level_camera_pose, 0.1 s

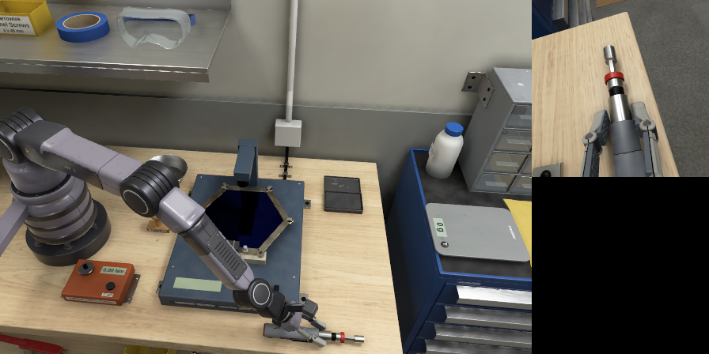R 115 862 415, 71 70 -7, -9 0 -100, 26. Camera 887, 0 69 73, 100 0 0
R529715354571570493491500400026

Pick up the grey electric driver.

R529715353571570493490500400036
